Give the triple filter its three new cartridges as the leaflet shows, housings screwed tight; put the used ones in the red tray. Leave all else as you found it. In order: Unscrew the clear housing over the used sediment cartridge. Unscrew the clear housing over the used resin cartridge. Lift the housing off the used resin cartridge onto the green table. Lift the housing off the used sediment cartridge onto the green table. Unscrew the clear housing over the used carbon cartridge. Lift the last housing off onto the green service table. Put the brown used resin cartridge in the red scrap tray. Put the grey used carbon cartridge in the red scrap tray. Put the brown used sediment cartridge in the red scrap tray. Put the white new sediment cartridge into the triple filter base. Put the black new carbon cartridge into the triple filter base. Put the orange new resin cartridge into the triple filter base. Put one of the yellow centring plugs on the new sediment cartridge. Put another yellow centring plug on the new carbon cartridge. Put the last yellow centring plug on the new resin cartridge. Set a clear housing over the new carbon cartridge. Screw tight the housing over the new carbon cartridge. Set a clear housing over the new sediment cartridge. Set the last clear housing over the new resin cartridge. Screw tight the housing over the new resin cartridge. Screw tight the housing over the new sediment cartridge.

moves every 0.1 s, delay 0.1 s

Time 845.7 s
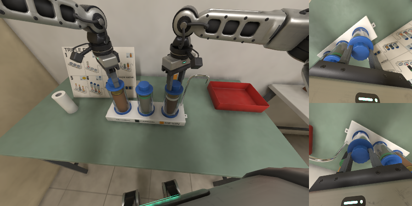C548 R519567335500600500418500443046e586513308 L455567340500600500439500579047e419492280 E488548

L500499500
L500498500
R500494500 L500493499
R500485500 L500485500
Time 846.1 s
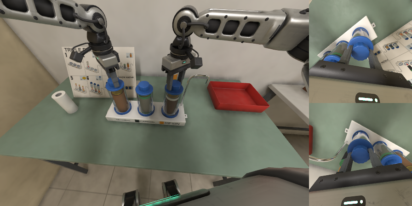C548 R519566335500600500418500443046e586513308 L455566340500600500439500579047e419491280 E488548

R500467499e498483497 L500468500
R500449499e496476496 L500451500
R500438500e494474495 L500440499
R500436500e490474495 L500437499
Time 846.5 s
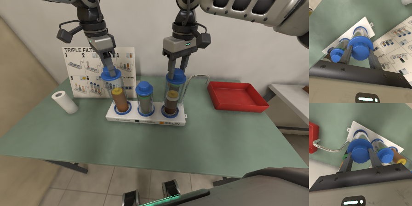C548 R519546335500600500418500443046e584504307 L455547340500600500439500579047e420485277 E488548

R500436500e488472494 L500439498500502500500
R500436499e486465490 L500445494500505500500
R503441498500503500500e488462485 L499464483500516500500
R508451496500508500500e494467482 L498485472500527500500
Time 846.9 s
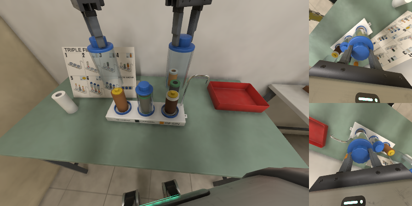C548 R520519334500600500417500445046e579490302 L454524336500600500449500586047e423478272 E488548

R520476490501519500500e513478478 L496500464500535500500
R532501484501531500500e532493476 L496509458500541500500
R541518480500538501500e543507477 L497513456500543500500
R545524479499542500500e546515476 L498514457500542500500
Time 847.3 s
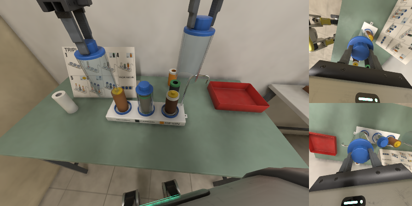C548 R533516328500600501401500483046e591485292 L453527319500600501506499600047e408477262 E488548

R546526478499543500500e545520475 L497518461499538500500
R544527478500543500500e542524473 L497526467499532500500
R540531480500539500500e537528474 L498540479499520500500
R534536483499533500500e531531478 L499553491499509500500
